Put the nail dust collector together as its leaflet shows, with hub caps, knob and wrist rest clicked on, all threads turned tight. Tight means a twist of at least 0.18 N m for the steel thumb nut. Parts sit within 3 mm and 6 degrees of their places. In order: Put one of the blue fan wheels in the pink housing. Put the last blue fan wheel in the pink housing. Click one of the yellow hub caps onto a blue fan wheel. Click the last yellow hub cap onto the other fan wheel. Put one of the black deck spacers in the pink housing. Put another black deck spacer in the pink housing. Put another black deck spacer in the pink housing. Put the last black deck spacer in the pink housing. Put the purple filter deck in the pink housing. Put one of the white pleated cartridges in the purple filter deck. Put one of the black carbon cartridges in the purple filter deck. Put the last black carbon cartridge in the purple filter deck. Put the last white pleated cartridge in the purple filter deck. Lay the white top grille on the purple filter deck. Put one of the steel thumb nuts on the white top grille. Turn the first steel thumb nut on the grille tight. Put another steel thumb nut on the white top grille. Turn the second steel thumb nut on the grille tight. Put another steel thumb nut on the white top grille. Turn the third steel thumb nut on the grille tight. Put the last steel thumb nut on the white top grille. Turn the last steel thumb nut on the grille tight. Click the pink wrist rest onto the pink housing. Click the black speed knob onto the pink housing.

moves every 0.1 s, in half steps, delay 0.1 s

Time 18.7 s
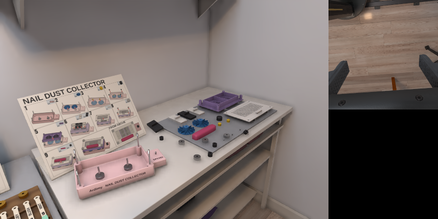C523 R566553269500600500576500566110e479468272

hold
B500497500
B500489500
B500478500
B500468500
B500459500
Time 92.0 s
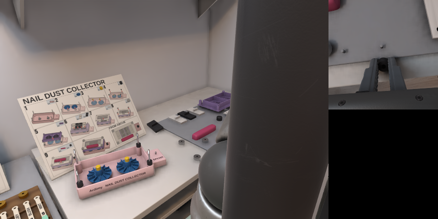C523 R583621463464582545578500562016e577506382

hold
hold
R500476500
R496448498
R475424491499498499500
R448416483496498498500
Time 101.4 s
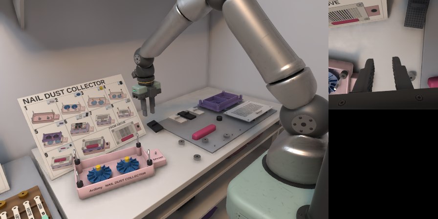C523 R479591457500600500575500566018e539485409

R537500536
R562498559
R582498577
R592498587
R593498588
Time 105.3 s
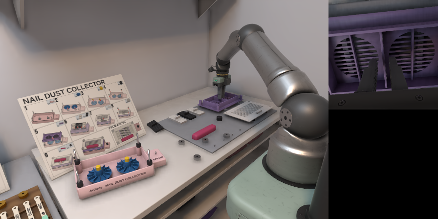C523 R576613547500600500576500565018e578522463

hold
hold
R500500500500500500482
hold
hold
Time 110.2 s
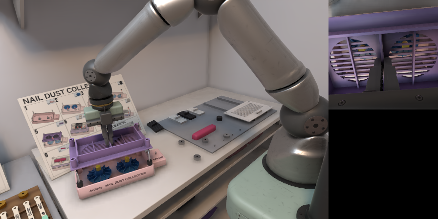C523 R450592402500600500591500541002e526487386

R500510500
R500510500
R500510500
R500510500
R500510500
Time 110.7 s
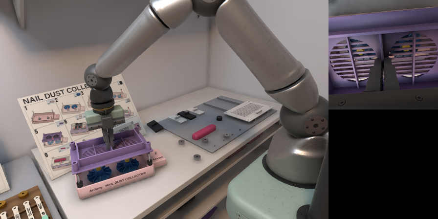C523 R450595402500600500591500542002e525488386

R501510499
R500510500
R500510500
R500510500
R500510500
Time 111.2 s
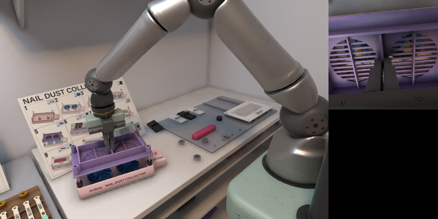C523 R450598402500600500591500542002e524489386

R500510500
R500510500
R500508500
R500510500
R500510500
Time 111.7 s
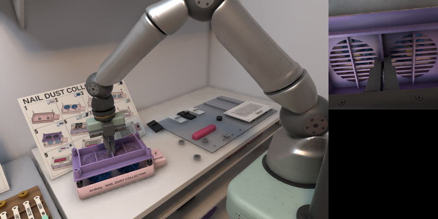C523 R450601402500600500591500542002e522490387

R500510500
R500510500
R500510500
R500510500
R500506500
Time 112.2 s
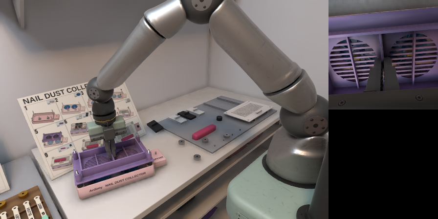C523 R450605402500600500591500542002e521492387

R500502500
hold
hold
R500498500
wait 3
R500500500500500500513
hold
R500502500
hold
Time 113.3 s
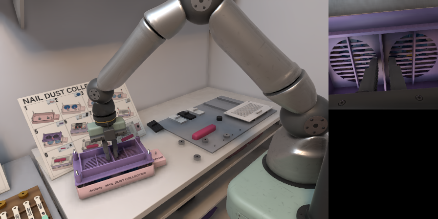C523 R450605402500600500591500542015e521492387

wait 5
R501500501
hold
hold
hold
R500476500
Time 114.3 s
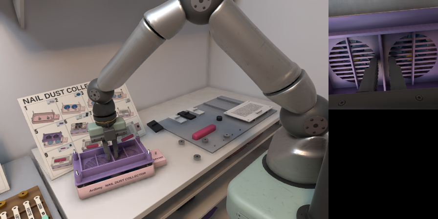C523 R450605402500600500591500542015e521492387

R504452504500498500507
R518440530500486500500
R534442559500470500500
R551464585500456500500
R559492599500444500500
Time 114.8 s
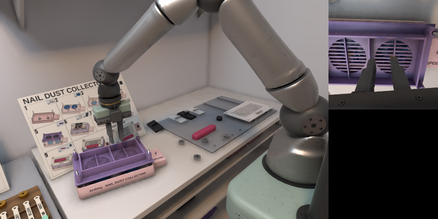C523 R458592414500600500580500560022e531484392

R561506607499442499500
R563508606499442499500
R564510605500442500500
R563510606500442500500
R563508606500442500500
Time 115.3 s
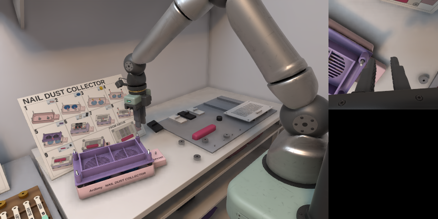C523 R476594443500600499536501593022e541483408

R561508605500442500500
R561510605503444500500
R561510605503444500500
R563508606500442500500
R563508606500442500500
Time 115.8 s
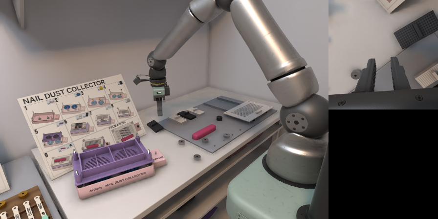C523 R493596472500600500482500598022e550486424

R561512607500442500500
R560516603500442500500
R553530590500450500500
R541542569503460500500
R523546542503476500500
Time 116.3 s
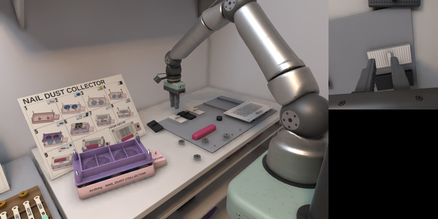C523 R509603498500600500437500578022e559496440

R511540517
R503524506500500500500
hold
hold
R501500499
R500504500
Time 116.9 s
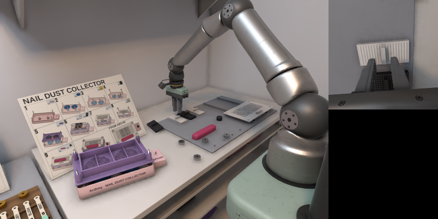C523 R510609500500600500434500576022e559499443

R500518500
R500536500
R500540500
R500532500
R500518500
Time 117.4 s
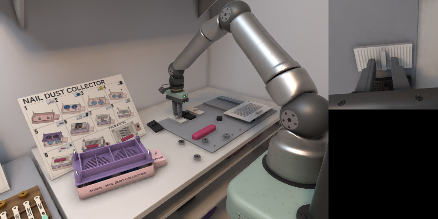C523 R510616500500600500435500576022e557503446

R500506500
hold
R500500500500500500478
hold
hold
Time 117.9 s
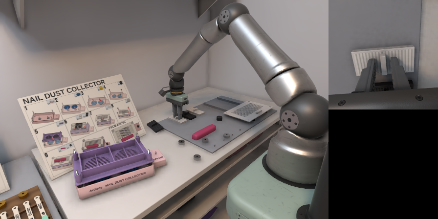C523 R510617500500600500435500576007e557503446

hold
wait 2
R500476500
R496450496
R481428474500502500500
R463424447500504500500
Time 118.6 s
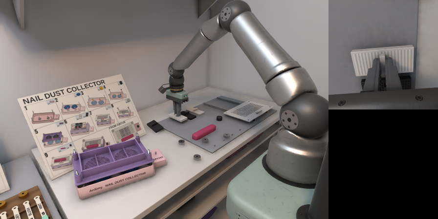C523 R509610499500600500435500576007e558498442

R445440422500506500500
R434464405500508500500
R427478398500508500500
R427482398499508499500
R429482399499508499500
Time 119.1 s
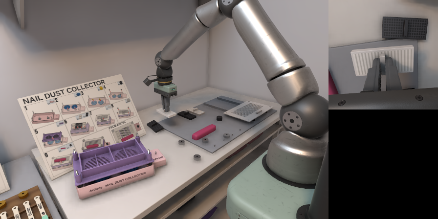C523 R492598475500600501440499580007e551489428

R429482397500508500500
R429482397500506500500
R427482398499506501500
R427482398499508501500
R427482398500508500500
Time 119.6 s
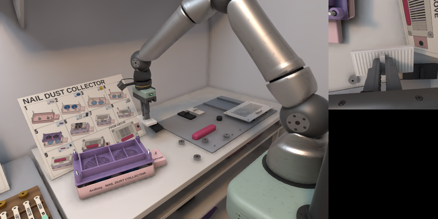C523 R472593447500600500446500584007e541486415

R427484398500508500500
R429484397500508500500
R429482397500506500500
R427482398499506501500
R427484398499508501500
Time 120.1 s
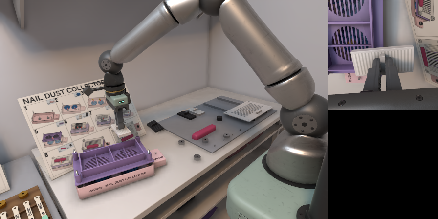C523 R451588419500600500452500588007e530489404

R430490401500508500500
R438510412500506500500
R451532431500506500500
R471542458
R490542484
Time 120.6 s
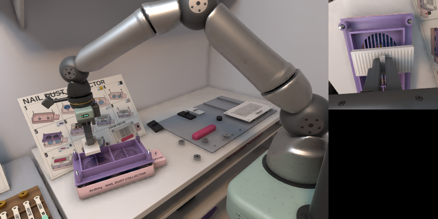C523 R434591396501600500458500591007e517498395

R499526499
hold
hold
hold
R500502500
R499506499499500501500
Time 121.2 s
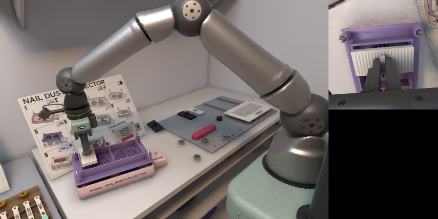C523 R434595395500600500458500591007e516499396

R499510499
R500510500
R500510500
R500510500
R500510500
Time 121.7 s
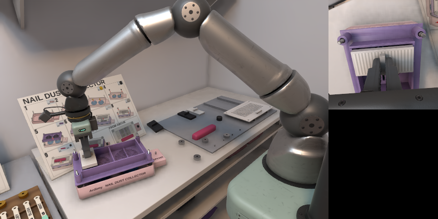C523 R434598395500600500458500591007e515500396

R500510500
R500510500
R500510500
R500510500
R500510500
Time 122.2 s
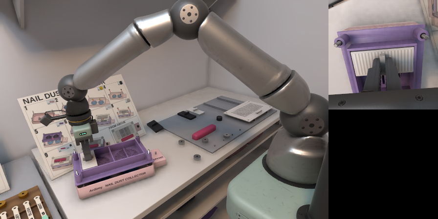C523 R434601395500600500458500591007e514501396

R501512499
R501512499
R500510500
R499508501
R500506500
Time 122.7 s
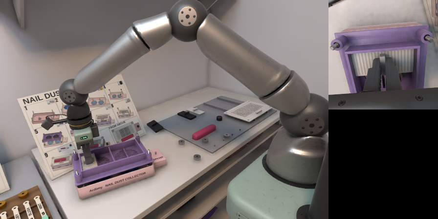C523 R434604395500600500458500591007e514502396

R500504500
hold
hold
R500502500500500500511
hold
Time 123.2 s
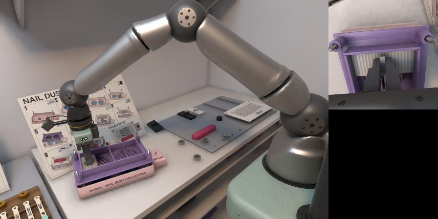C523 R434604395500600500458500591018e513502396

R500500500
hold
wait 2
R501476501
R505452509500500500504
R526444536500498500500
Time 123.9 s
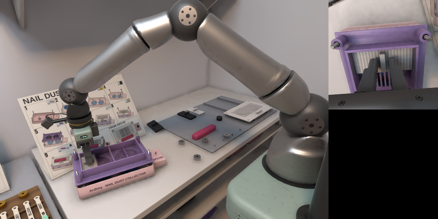C523 R434599396499600500458500591018e515500396

R550452566500496500500
R565472588500494500500
R572494595500492500500
R573506599499492499500
R574506601499494499500
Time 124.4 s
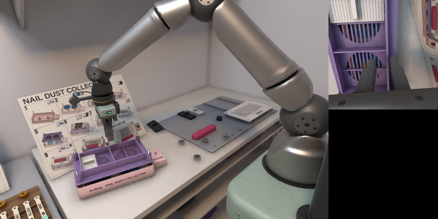C523 R452593418499600500453500588022e530490406

R574506601501494499500
R574504601501494499500
R573506599500494500500
R574506601500492500500
R574506601500492500500
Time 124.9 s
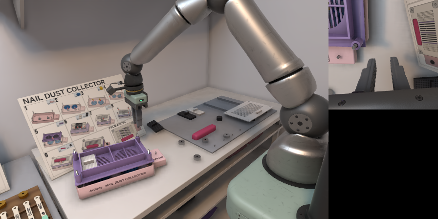C523 R473595446500600500447500585022e543486417

R573506599500494500500
R573508599501494499500
R574508598501494499500
R574506601500494500500
R574504601500492500500
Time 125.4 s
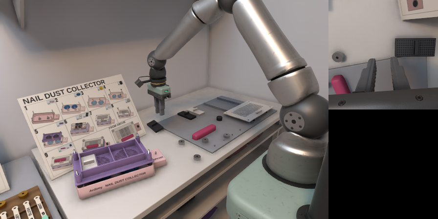C523 R494596474500600500442500581022e553487428

R573506599501492499500
R573508599501494499500
R574508601500494500500
R574512598500494500500
R563526586500494500500
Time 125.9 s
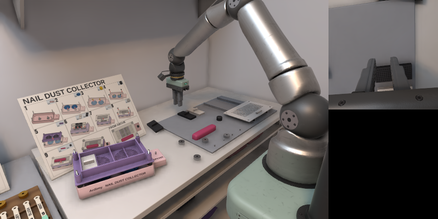C523 R515599501500600500436500577022e563494440

R549540569500494500500
R532546542
R514540517503500500500
R503524506
hold
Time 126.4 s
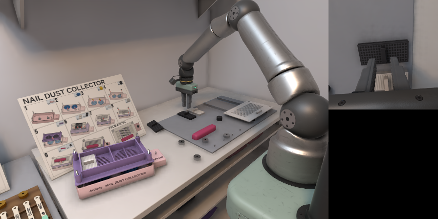C523 R523609511500600500434500576022e565502448

hold
hold
hold
R499518499
R499538499
R500542500
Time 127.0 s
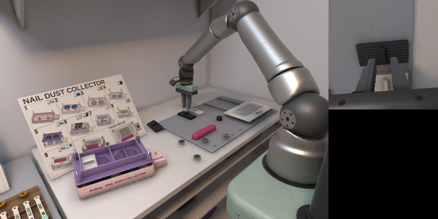C523 R523612511500600500434500576022e565503449

R500532500
R500518500
R500506500
hold
R500500500499500501478
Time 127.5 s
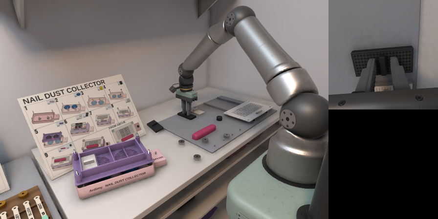C523 R523617511500600500434500576022e564506451

hold
hold
hold
hold
hold
R500476500
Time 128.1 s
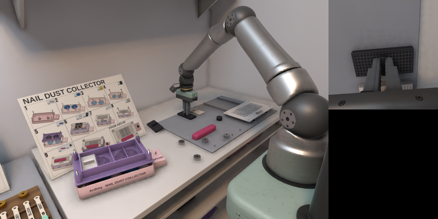C523 R523617511499600500434500576007e564506451

R497448494
R479428470500502500500
R460426441499504499500
R444444418501506499500
R434468402500508500500
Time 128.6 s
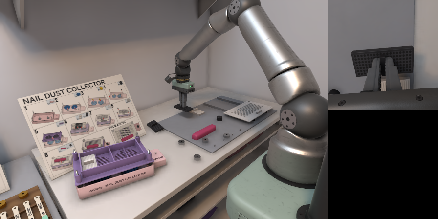C523 R514601500500600500437500577007e563494440

R429480394499508499500
R429484394499508499500
R429484394500506500500
R427484395499506501500
R426482394499508501500
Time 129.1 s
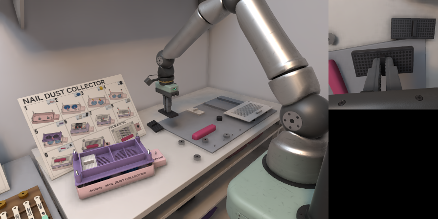C523 R494596470500600500442500582007e554486426

R429484394500508500500
R429482394500508500500
R429484394500508500500
R429484394500506500500
R429484394499506501500
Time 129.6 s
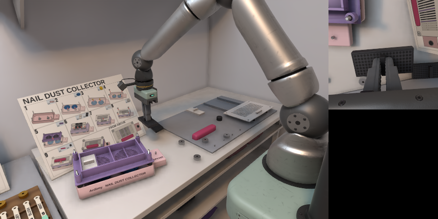C523 R474591441500600500449500586007e544483413

R427484395499508501500
R426484394499508499500
R427484392499506499500
R430488395500506500500
R434502405501508501500
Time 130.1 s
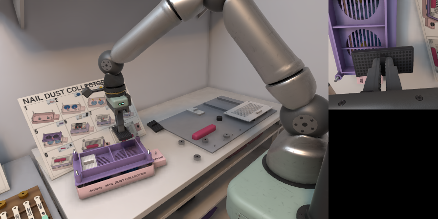C523 R453587412500600500455500589007e533486402

R444522418499506501500
R466536450499504501500
R485540478
R494526494
hold
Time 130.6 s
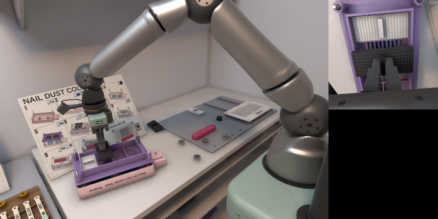C523 R444595400500600500458500591007e524492399

hold
hold
R500506500
R500510500
R500512500
R501510499
